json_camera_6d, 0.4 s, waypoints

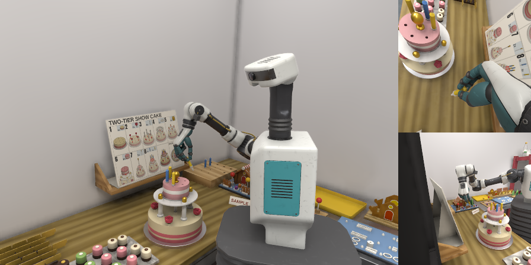R -50 117 1365, 35 92 16, -90 38 -22, 1, tips 15 40 124, 24 53 125, 6 58 125, -10 43 56, -22 42 51. Base. Camera 691, 4 -97 -25
{"arm": {"position": [-0.050, 0.117, 1.365], "rotation": [0.263, 0.066, -0.963, -0.898, 0.381, -0.219], "gripper": 0.001, "thumb": [0.015, 0.040, 0.124], "index": [0.024, 0.053, 0.125], "middle": [0.006, 0.058, 0.125], "ring": [-0.010, 0.043, 0.056], "little": [-0.022, 0.042, 0.051]}, "base": [0.000, 0.000, 0.000]}

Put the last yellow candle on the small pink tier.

{"arm": {"position": [-0.060, 0.106, 1.275], "rotation": [0.660, 0.070, -0.748, -0.727, 0.308, -0.613], "gripper": 0.000, "thumb": [0.015, 0.051, 0.120], "index": [0.023, 0.049, 0.123], "middle": [0.005, 0.050, 0.122], "ring": [-0.010, 0.042, 0.056], "little": [-0.022, 0.042, 0.051]}, "base": [0.000, 0.000, 0.000]}
